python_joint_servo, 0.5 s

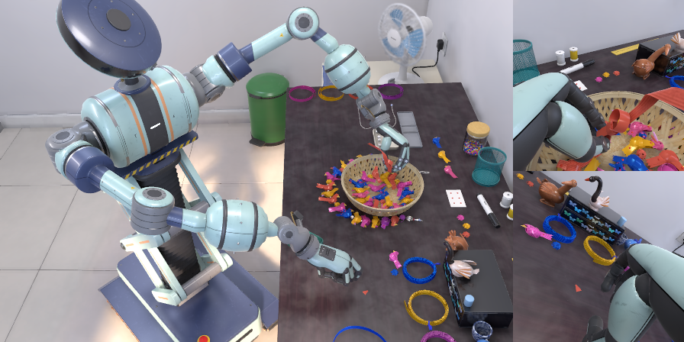R joints 91 -3 -111 53 -107 32 -138, 710 127 59, 14 9 -99, 84 52 17, 21, tips 17 22 106, 17 72 108, 6 44 74, -10 40 66. L joints -36 124 -16 89 59 20 107, 551 536 87, 27 -51 -82, -89 -45 -1, 3, tips 15 -39 124, 21 -55 125, 4 -58 125, -12 -52 122. Torso joints 289. Camera 1206 -488 1133, -60 46 -66, 66 75 -8
right.servo_j([1.587, -0.046, -1.941, 0.923, -1.867, 0.563, -2.410])
right.gripper.move(0.021)
right.move_thumb(0.017, 0.022, 0.106)
right.move_index(0.017, 0.072, 0.108)
right.move_middle(0.006, 0.044, 0.074)
right.move_ring(-0.010, 0.040, 0.066)
left.servo_j([-0.626, 2.164, -0.281, 1.548, 1.028, 0.343, 1.866])
left.gripper.move(0.003)
left.move_thumb(0.015, -0.039, 0.124)
left.move_index(0.021, -0.055, 0.125)
left.move_middle(0.004, -0.058, 0.125)
left.move_ring(-0.012, -0.052, 0.122)
torso.move(0.289)

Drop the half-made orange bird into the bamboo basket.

right.servo_j([1.553, -0.046, -1.913, 0.912, -1.924, 0.567, -2.406])
right.move_thumb(0.017, 0.022, 0.107)
right.move_index(0.017, 0.071, 0.108)
right.move_middle(0.006, 0.043, 0.073)
left.servo_j([-0.652, 2.124, -0.237, 1.543, 1.011, 0.310, 1.853])
left.gripper.move(0.000)
left.move_thumb(0.016, -0.041, 0.123)
left.move_index(0.020, -0.052, 0.124)
torso.move(0.287)
